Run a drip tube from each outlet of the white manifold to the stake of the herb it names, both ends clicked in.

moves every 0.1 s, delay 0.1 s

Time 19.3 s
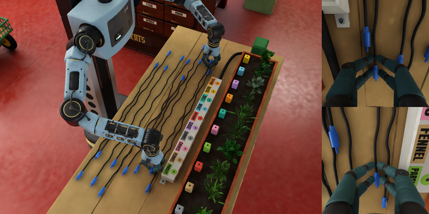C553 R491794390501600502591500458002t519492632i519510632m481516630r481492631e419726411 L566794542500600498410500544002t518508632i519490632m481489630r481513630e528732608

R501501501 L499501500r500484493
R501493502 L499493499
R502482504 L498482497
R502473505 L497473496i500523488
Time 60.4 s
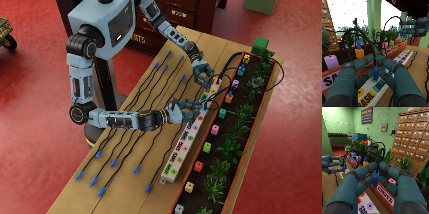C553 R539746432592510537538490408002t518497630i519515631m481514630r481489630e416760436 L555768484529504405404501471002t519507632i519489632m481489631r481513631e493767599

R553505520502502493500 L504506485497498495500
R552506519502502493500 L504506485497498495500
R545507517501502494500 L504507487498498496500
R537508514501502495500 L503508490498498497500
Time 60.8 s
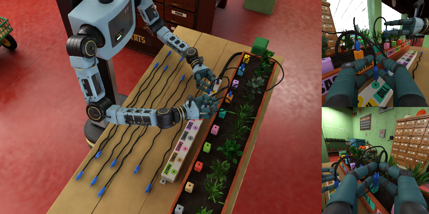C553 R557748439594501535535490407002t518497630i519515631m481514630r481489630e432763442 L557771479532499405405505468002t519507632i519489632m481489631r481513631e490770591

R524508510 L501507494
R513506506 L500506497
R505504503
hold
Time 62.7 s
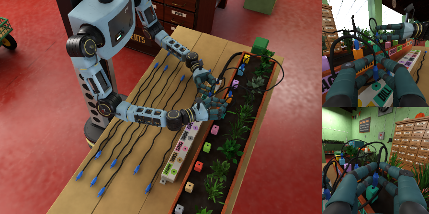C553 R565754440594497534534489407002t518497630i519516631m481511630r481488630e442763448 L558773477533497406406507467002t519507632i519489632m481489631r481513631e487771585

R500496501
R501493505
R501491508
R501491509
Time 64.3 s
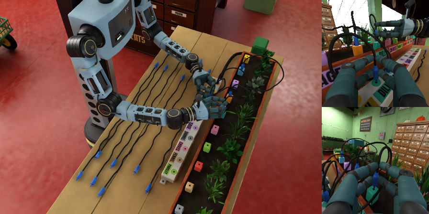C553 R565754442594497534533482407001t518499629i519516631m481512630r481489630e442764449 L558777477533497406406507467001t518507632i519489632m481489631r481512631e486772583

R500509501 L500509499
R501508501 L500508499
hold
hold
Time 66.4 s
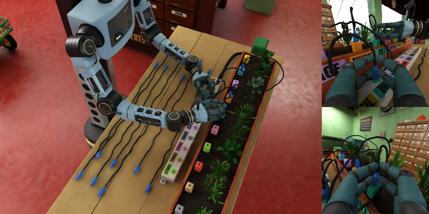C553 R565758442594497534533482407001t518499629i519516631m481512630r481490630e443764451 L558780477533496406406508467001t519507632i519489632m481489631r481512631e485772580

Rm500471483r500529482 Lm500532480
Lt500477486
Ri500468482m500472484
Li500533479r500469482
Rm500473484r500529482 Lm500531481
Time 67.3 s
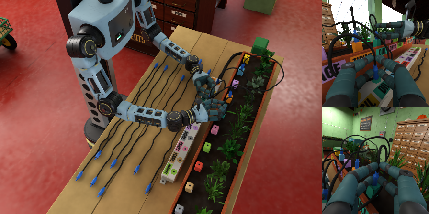C553 R566758442594498534533483407001t518499629i519516631m481512630r481489630e442764450 L558779477533497406406507467001t519507632i519489632m481489631r481512631e485772581

hold
R501501499
Rt500517490
Lr500469482
hold
L500496500
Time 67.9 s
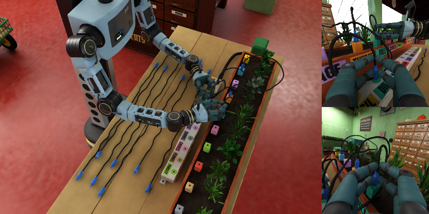C553 R566758442594497534533482407001t518499629i519516631m481512630r481489630e443764450 L558779477533497406406507467001t518507632i519489632m481489631r481512631e485772581

L500492500
L502491500
L505495499e508498502
L508497498e509498499
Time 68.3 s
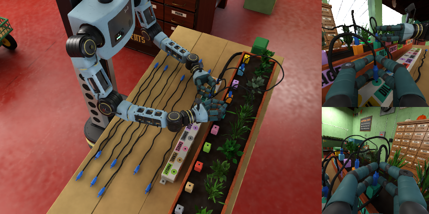C553 R566758442594497534533482407001t518499629i519516631m481512630r481489630e443764450 L558777477533497406406507467001t519507632i519489632m481489631r481512631e486772582

L509499498e508498496
L507500498e506498496
hold
L499496500
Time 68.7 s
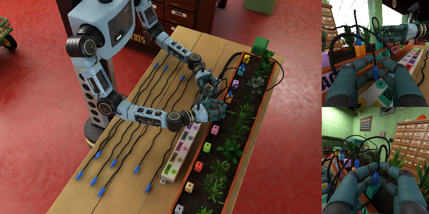C553 R566758442594497534533482407001t518499629i519516631m481512630r481489630e443764450 L561776476533497406406507467001t519507632i519489632m481489631r481512631e488771581

L494494502
L491492503
L490493503
L492495502
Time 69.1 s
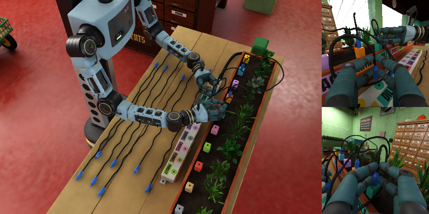C553 R566758442594497534533482407001t518499629i519516631m481512630r481489630e443764450 L559774477533497406406507467001t519507632i519489632m481489631r481512631e488771583

hold
hold
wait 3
L501500499
hold
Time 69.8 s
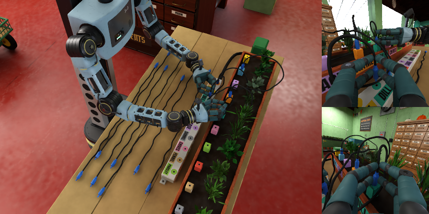C553 R566758442594497534533482407001t518499629i519516631m481512630r481489630e443764450 L558774477533497406406507467001t519506631i519489632m481489631r481512631e488771585

hold
hold
hold
L500504500
L499507499500500501500
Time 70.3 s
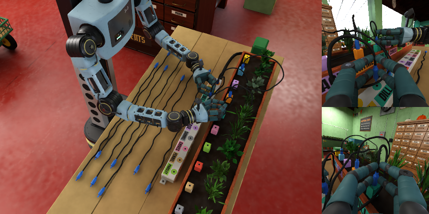C553 R566758442594497534533482407001t518499629i519516631m481512630r481489630e443764450 L558774477533497406406507467001t519506631i519489632m481489631r481512631e488771585

L500509498
L501507498
L503505496
L505502494
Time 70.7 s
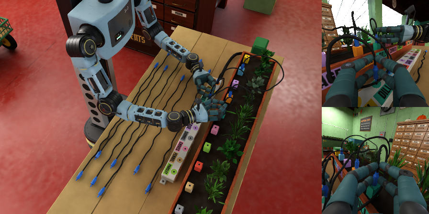C553 R566758442594497534533482407001t518499629i519516631m481512630r481489630e443764450 L558776476533497406406506467001t519506631i519489632m481489631r481512631e487771583

L506500493
L507500493
hold
L502499498
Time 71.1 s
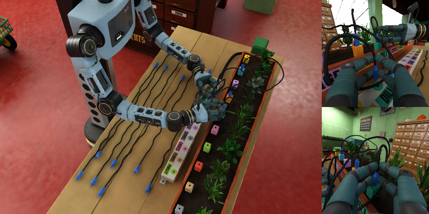C553 R566758442594497534533482407001t518499629i519516631m481512630r481489630e443764450 L560777474533497406406506467001t519506631i519489632m481489631r481512631e488771580

L498496503
L495494506
L493493507
L492493506
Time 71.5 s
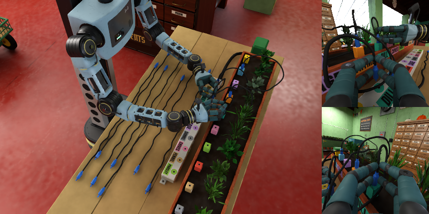C553 R566758442594497534533482407001t518499629i519516631m481512630r481489630e443764450 L560776475533497406406507467001t519506631i519489632m481489631r481512631e489771581

L495495505
hold
hold
hold
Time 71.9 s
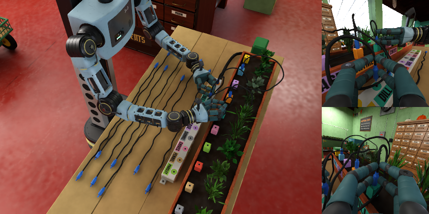C553 R566758442594497534533482407001t518499629i519516631m481512630r481489630e443764450 L558774476533497406406507467001t519506631i519489632m481489631r481512631e488771584

hold
L502502498
L505504496499500501500
L505506495
L503508497
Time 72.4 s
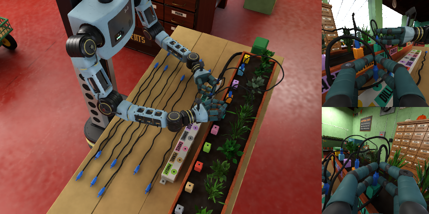C553 R566758442594497534533482407001t518499629i519516631m481512630r481489630e443764450 L559775476533497406406506467001t518506631i519488632m481489631r481512631e488771583

L499506500
L495504503
L493501506
L492500507
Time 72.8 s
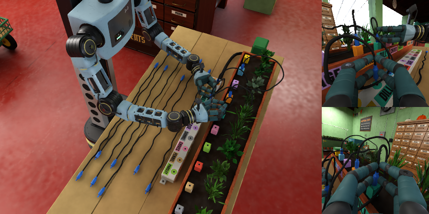C553 R566758442594497534533482407001t518499629i519516631m481512630r481489630e443764450 L559777476533496406406505467001t518505631i519488632m481489631r481512631e487771581

L491500507
L491500506
L493500504
L496499502
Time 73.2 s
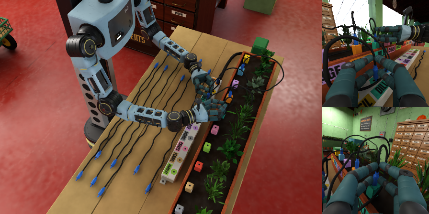C553 R566758442594497534533482407001t518499629i519516631m481512630r481489630e443764450 L556777478533497406406505467001t518505631i519488632m481489631r481512631e484772584

L501497499
L505494496
L508492495
L508492494
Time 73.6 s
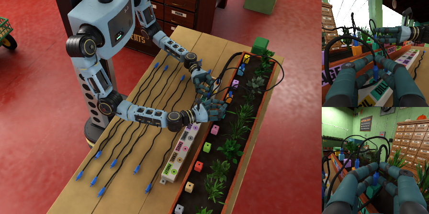C553 R566758442594497534533482407001t518499629i519516631m481512630r481489630e443764450 L556775478533497406406505467001t518505631i519488632m481489631r481512631e485772584

hold
hold
L501499500
hold
L500499500
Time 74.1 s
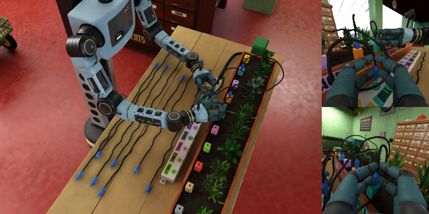C553 R566758442594497534533482407001t518499629i519516631m481512630r481489630e443764450 L558774476533497406406505467001t518505631i519488632m481489631r481512631e487771584

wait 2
L500501500
L500504500
L500508500501500501500
L500510500
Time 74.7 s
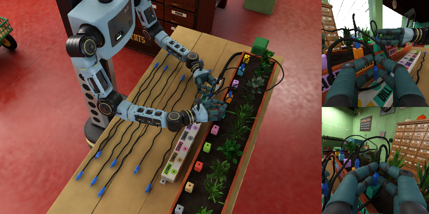C553 R566758442594497534533482407001t518499629i519516631m481512630r481489630e443764450 L558774476533497406406505467001t518505631i519488632m481489631r481512631e487771583

L500511500
L500511500500500500500
L499510500
L500508499
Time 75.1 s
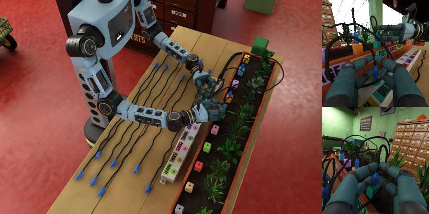C553 R566758442594497534533482407001t518499629i519516631m481512630r481489630e443764450 L558778476533497406406505467000t518505631i519488632m481489631r481512631e486771582

L500508499
L500508499
hold
hold
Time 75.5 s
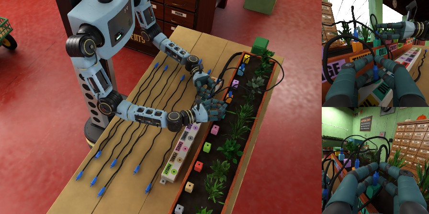C553 R566758442594497534533482407001t518499629i519516631m481512630r481489630e443764450 L558779476533497406406505467000t518505631i519488632m481489631r481512631e485771580

hold
L500507499t500476484i500540472m500536475r500464476
L500510498t500475483i500541470m500537473r500463474
L500512498m500538473
R501501499 L501514498
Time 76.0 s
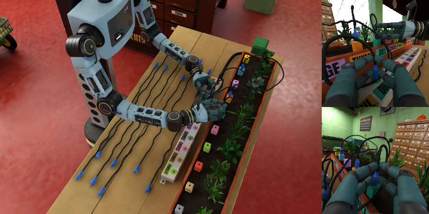C553 R565758442594497534533482407001t518499629i519516631m481512630r481489630e443764450 L558780476533496406406505467000t518505631i519488632m481489631r481512631e485771580

L501516498
L500517498
hold
hold
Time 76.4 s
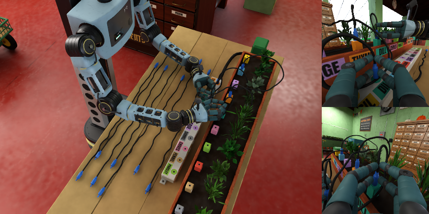C553 R565758442594497534533482407001t518499629i519516631m481512630r481489630e443764451 L558781476533496406406505467000t518505630i519488632m481489631r481512631e485771578

hold
L499507500t500475484i500540471m500537474r500464475
L499501501t500477485i500538473m500535476r500466477
L499499501t500477486i500537474m500534477r500467478e504500511
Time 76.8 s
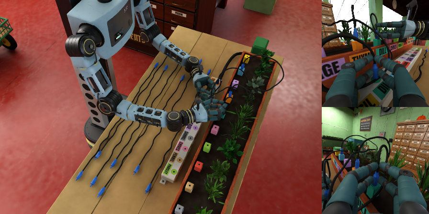C553 R565758442594497534533482407001t518499629i519516631m481512630r481489630e443764451 L558780476533496406406505467000t518505630i519488632m481489631r481512631e484772578

L499498501t500478487i500536476m500533479r500468480
L499498501
Lt500479488i500536477m500532480r500469481
Li500535477
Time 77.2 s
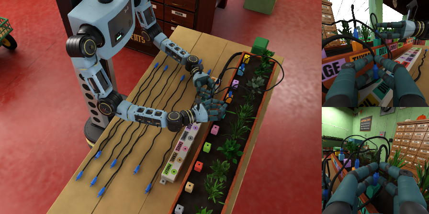C553 R566758442594498534533482407001t518499629i519516631m481512630r481489630e443764450 L558780476533497406406505467000t518505630i519488632m481489631r481512631e486772581

hold
Li500535478
Lm500531481
L500502499t500476485i500540472m500536475r500465476
L500507498t500475483i500541470m500537473r500463474
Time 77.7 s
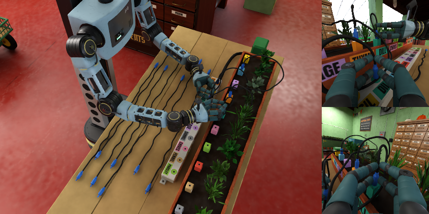C553 R566758442594498534533482407001t518499629i519516631m481512630r481489630e442764450 L558780476533497406406505467000t518505631i519488632m481489631r481512631e486772581

L500510498
L500513498
L500515498m500538473
L500516498
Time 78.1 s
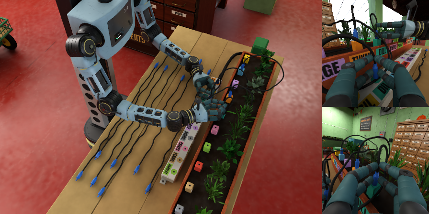C553 R565758442594498534533482407001t518499629i519516631m481512630r481489630e443764450 L558780476533496406406505467000t518505630i519488632m481489631r481512631e485771579

L500517499
L500516500
L499516501
L499516502
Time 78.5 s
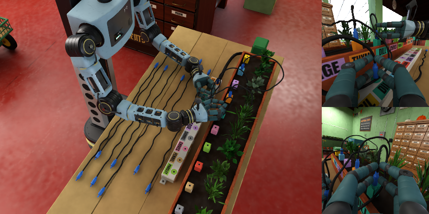C553 R565758442594497534533482407001t518499629i519516631m481512630r481489630e443764451 L558781476533495406406506467000t518505630i519488632m481489631r481512631e485771578

hold
L500516500
L500516499
hold
hold
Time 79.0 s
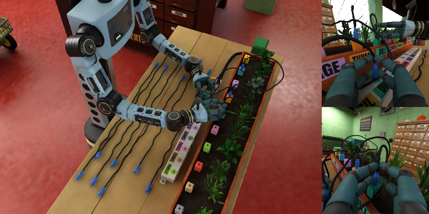C553 R565758442594497534533482407001t518499629i519516631m481512630r481489630e443764451 L558781476533495406406506467000t518504630i519488632m481489631r481511631e484772578

L500508499t500476484i500540471m500537474r500464475
L499501500t500477485i500538473m500535476r500466477
L499499500t500478486i500537474m500534477r500467478
L499498501t500478487i500536476m500533479r500468480
L499498501t500479487r500469480
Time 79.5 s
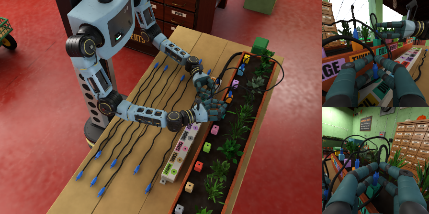C553 R565758442594497534533482407001t518499629i519516631m481512630r481489630e443764450 L558780476533497406406505467000t518505630i519488632m481489631r481511631e485772580

Li500536477m500532480r500469481
L499499500t500479488i500535477
hold
Li500535478r500470482
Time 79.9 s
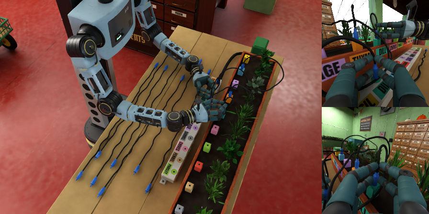C553 R566758442594498534533483407001t518499629i519516631m481512630r481489630e443764450 L558780476533497406406505467000t518504630i519488632m481489631r481512631e485772581

Lt500480488m500531481
Lt500483490i500531481m500528483r500473484
Lt500495496i500517490m500515492r500486493
Lt500510500i500499497m500498499r500502499
Lt500515501i500493499m500491500r500508500
Lt500516501i500491499m500491500r500508500
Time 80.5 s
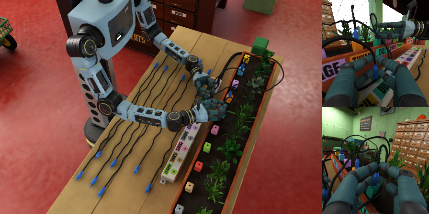C553 R566758442594498534533482407001t518499629i519516631m481512630r481489630e442764450 L558780476533497406406505467004t519509630i519488631m481488631r481514630e485772581

Lt500508501m500492501r500507501
L500500499501500502500i500497500m500497500r500503500
L500498499501500505500t500499500
L500497499501500506500t500499500r500499500
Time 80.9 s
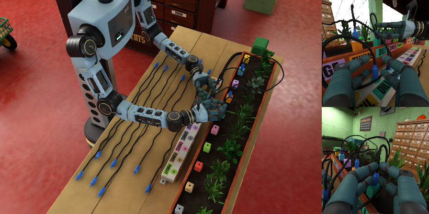C553 R566758442594498534533482407001t518499629i519516631m481512630r481489630e443764450 L558780476533498406406504467024t519521631i519480631m481480631r481520631e486772581

L500497499
L500499499
hold
hold
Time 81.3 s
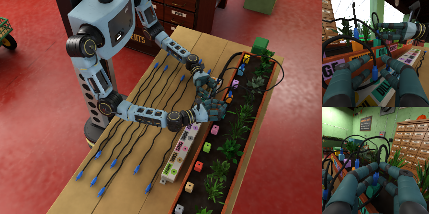C553 R566758442594498534533482407001t518499629i519516631m481512630r481489630e443764450 L558779476533500406406500467023t519520631i519480631m481480631r481519631e488771583

hold
Lt500495500i500504500m500504500r500496500
hold
Lt500495500i500504500m500504500r500496500
Lt500495500i500504500m500504500r500496500
Lt500495500i500504500m500504500r500496500
